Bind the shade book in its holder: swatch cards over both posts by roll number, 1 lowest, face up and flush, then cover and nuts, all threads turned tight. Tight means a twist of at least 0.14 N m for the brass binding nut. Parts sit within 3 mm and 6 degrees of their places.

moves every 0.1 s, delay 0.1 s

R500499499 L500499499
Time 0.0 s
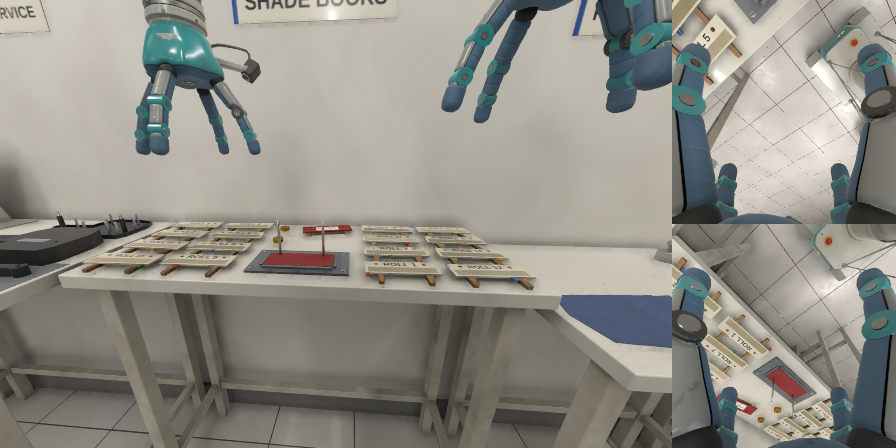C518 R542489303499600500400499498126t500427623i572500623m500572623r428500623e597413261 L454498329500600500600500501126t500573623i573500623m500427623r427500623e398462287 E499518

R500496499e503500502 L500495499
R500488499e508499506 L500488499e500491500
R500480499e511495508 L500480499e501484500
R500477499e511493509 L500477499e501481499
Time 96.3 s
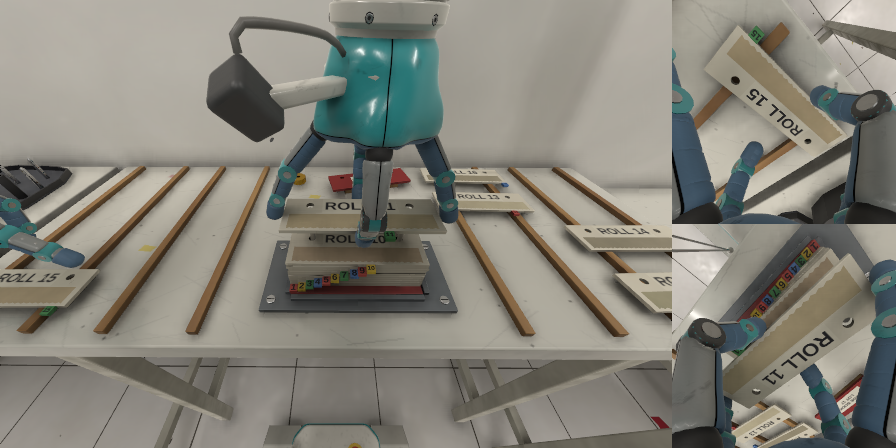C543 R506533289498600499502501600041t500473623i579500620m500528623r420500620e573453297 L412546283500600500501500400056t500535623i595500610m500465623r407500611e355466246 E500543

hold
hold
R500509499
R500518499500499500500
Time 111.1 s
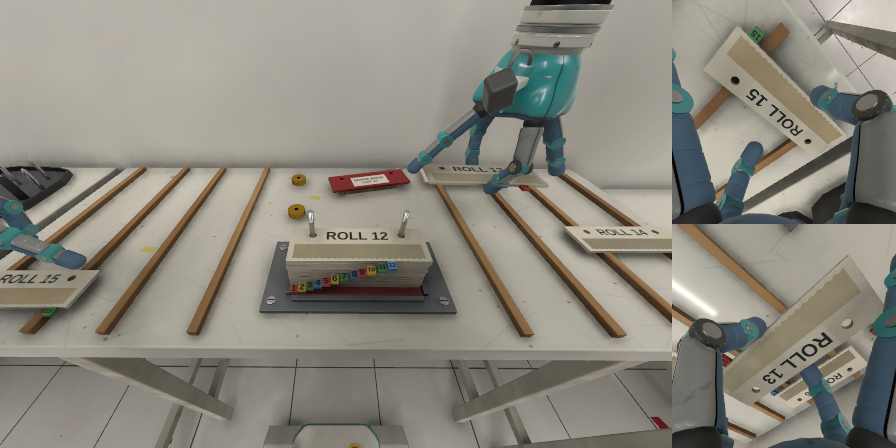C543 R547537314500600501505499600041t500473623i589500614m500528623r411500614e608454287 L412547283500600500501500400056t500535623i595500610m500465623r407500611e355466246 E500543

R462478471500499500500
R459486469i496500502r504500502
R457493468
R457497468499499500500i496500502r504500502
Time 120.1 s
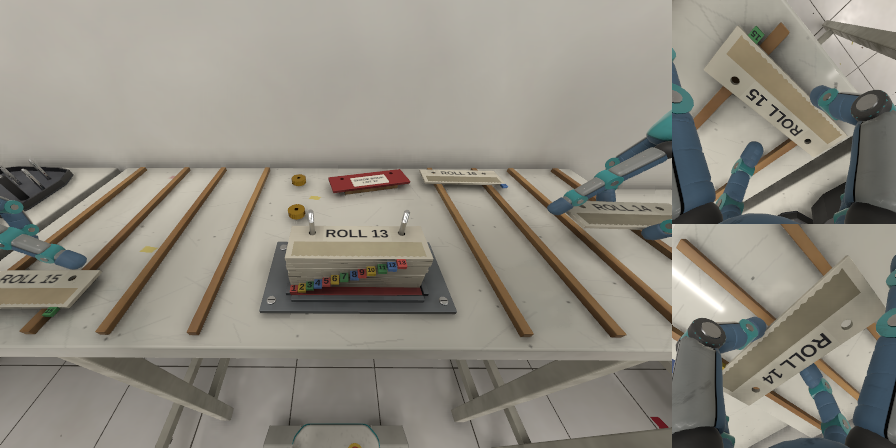C543 R583540298499600500502500600041t500473623i589500615m500528623r411500615e634451261 L412547283500600500501500400056t500535623i595500610m500465623r407500611e355466246 E500543

R450478488500500500500e474492529
R450479488i496500502r502500501e470489530
R449481488
R448485488500500500500i497500501r502500501
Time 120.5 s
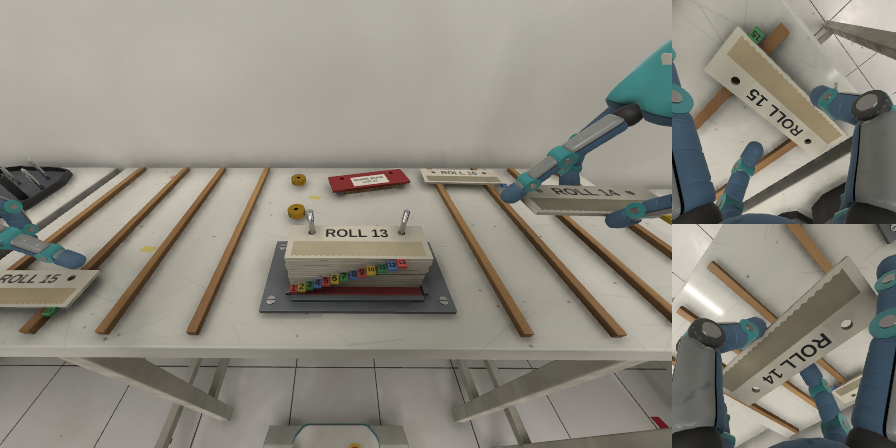C543 R563532294500600500502500600041t500473623i583500618m500528623r413500616e623448273 L412546283500600500501500400056t500535623i595500610m500465623r407500611e355466246 E500543

R448490489i498500501r503500502
R447495489
R447498488
R446499487e446502524
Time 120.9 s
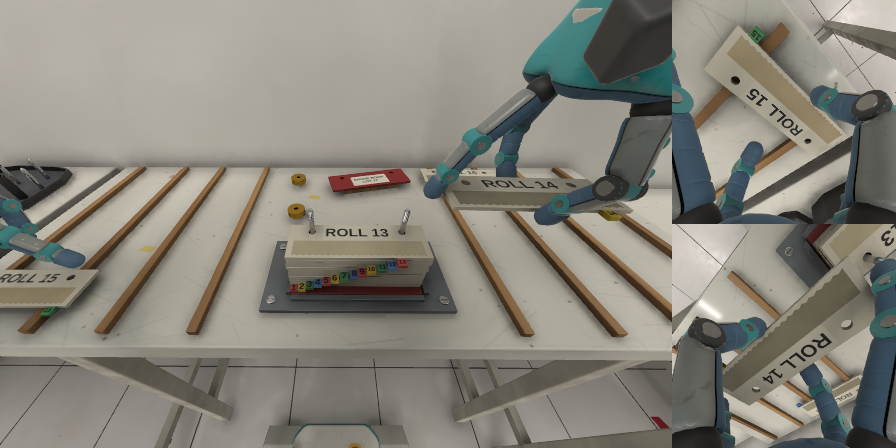C543 R538527289500600500502500600041t500473623i580500620m500528623r417500618e605447287 L412546283500600500501500400056t500535623i595500610m500465623r407500611e355466246 E500543

R446499488e445502519
R448500488e445502513
R455502489e453506509
R463503491e460507505
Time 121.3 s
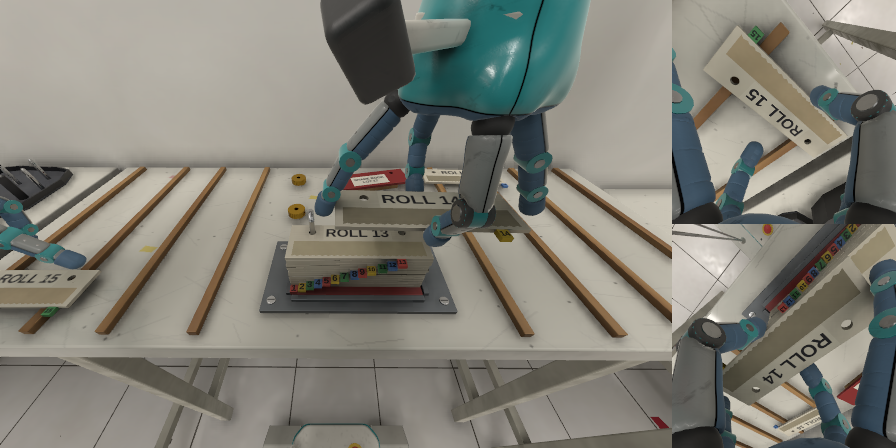C543 R514527284500600500502500600041t500473623i579500620m500528623r417500619e581448296 L412546283500600500501500400056t500535623i595500610m500465623r407500611e356466246 E500543

R475506494
R486507497
R494504499
hold
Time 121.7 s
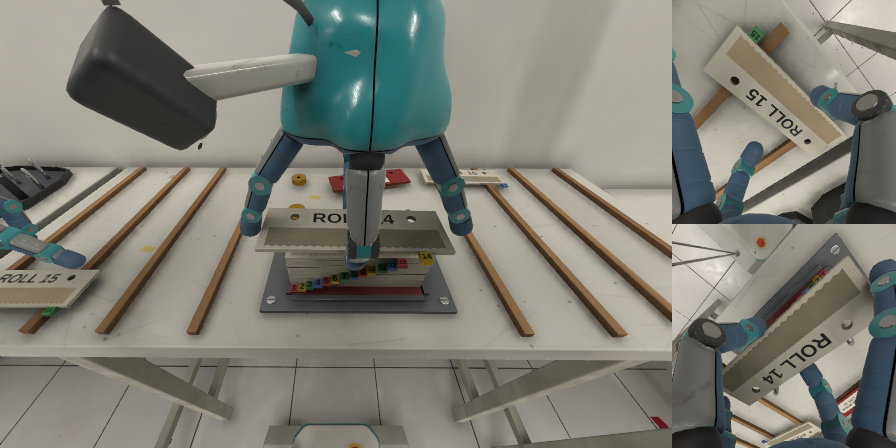C543 R502530281500600500502500600041t500473623i579500620m500528623r417500619e568451297 L412546283500600500501500400056t500535623i595500610m500465623r407500611e356466246 E500543

hold
hold
R502499505500500499500
R505500512
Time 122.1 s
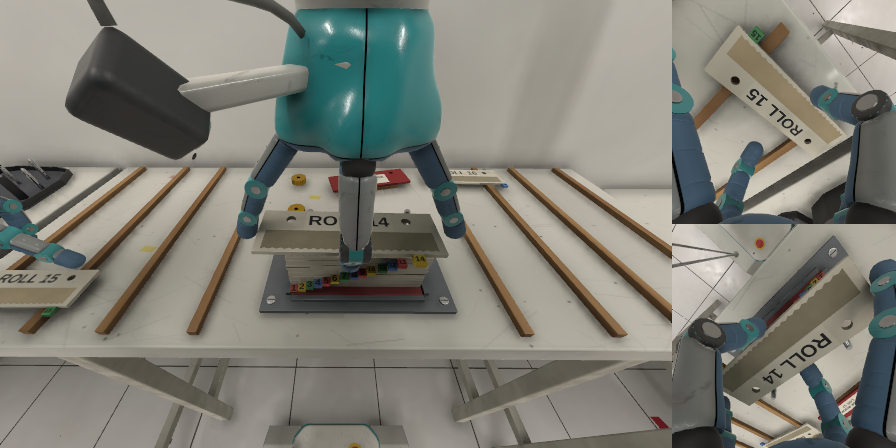C543 R502531282500600500502500600041t500473623i579500620m500528623r417500619e568452297 L412546283500600500501500400056t500535623i595500610m500465623r407500611e355466246 E500543

R506501515500500499500
R506501515500500498500
R504502511
R502503506
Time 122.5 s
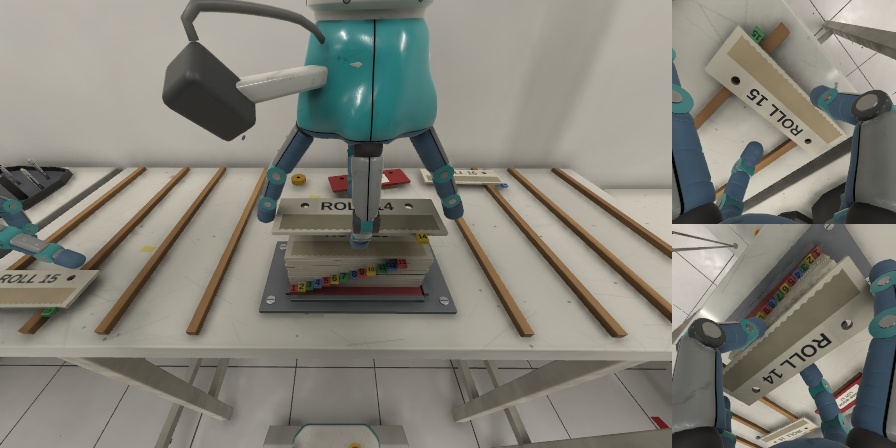C543 R504531288502600500502500600041t500473623i579500620m500528623r417500619e570452297 L412546283500600500501500400056t500535623i595500610m500465623r407500611e355466246 E500543

R501503502
R501502500
R500502499
R500502499
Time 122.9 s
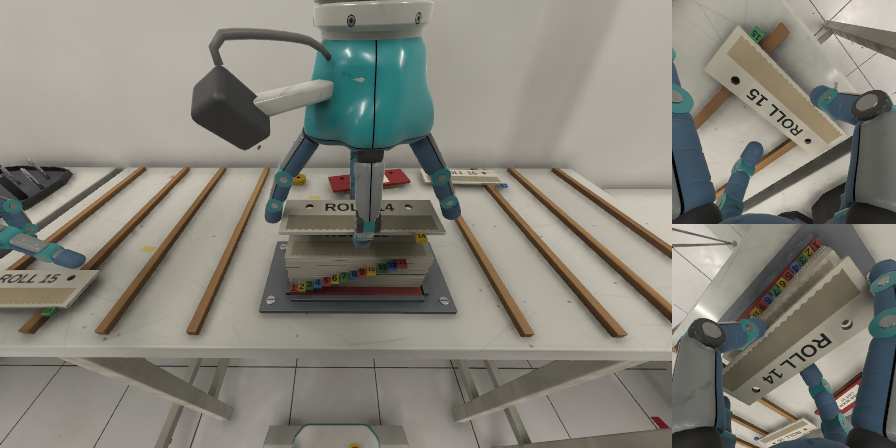C543 R505533289502600500502500600041t500473623i579500620m500528623r417500619e571454298 L412546283500600500501500400056t500535623i595500610m500465623r407500611e355466246 E500543

R500501499
hold
hold
R500506499 L500503499
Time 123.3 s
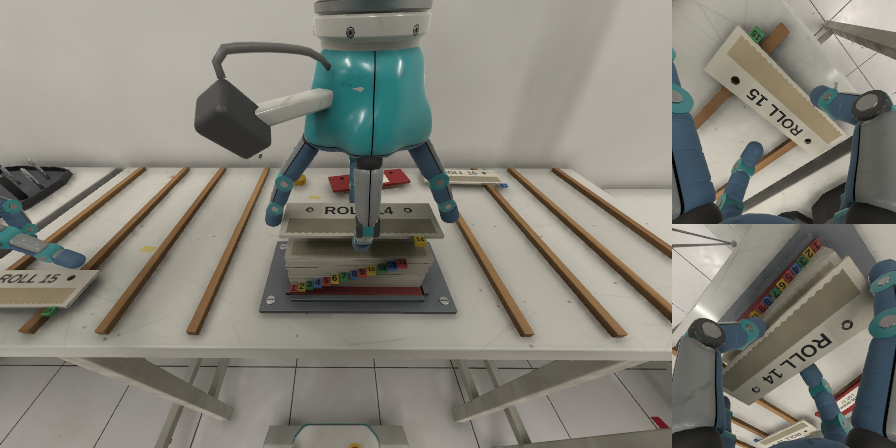C543 R505534289502600500502500600041t500473623i579500620m500528623r417500619e570454298 L412546283500600500501500400056t500535623i595500610m500465623r407500611e355466246 E500543

R500513500499501500500 L500508499501501500500
R500514500 L500513500
R500512499 L500515500500501500500
R499507499 L500512499
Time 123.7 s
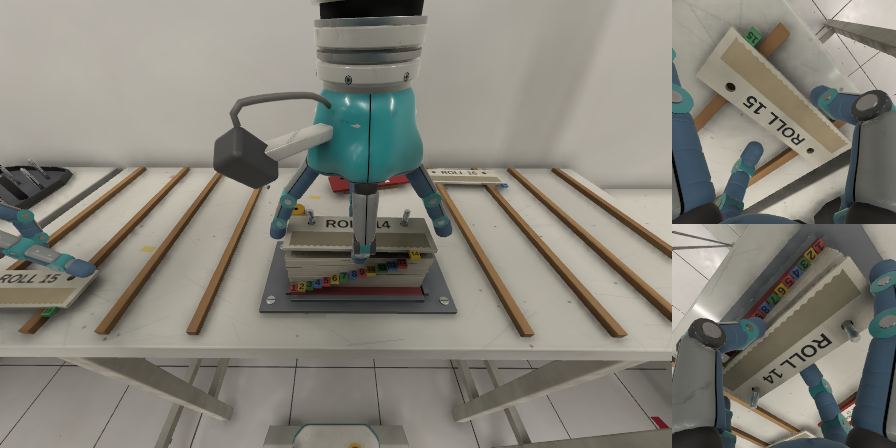C543 R505539289502600499503501600041t500473623i579500620m500528623r417500619e570457298 L412551284500600500500500400056t500535623i595500610m500465623r407500611e356468246 E500543

R500502499t500505499m500493498 L500508499t500495500m500505500r497500497
Rt500502500m500497500 L500504499m500506500
R500497499t500499500m500501500 Lt500495500
R500490499t500498500m500502500 Lt500494500m500506500
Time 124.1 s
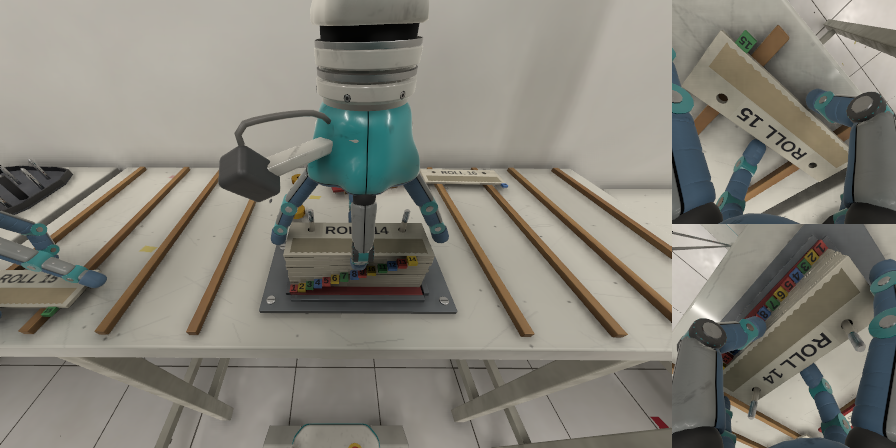C543 R505541289502600499503501600043t500472624i579500620m500529624r417500619e569459298 L411554283500600500499500400048t500531623i595500610m500469623r407500611e356471247 E500543

R501481501t500497500m500503500 L501497499t500495500m500505500
R507471506t500496500m500504500 L501490499t500496499i501500499m500506498r497500497
R514467512t500506500i517500488m500495500r486500490 L503482499t500495497i498500502m500510496r500500499
R526476523t500506500m500488500 L515475499i496500504r502500502
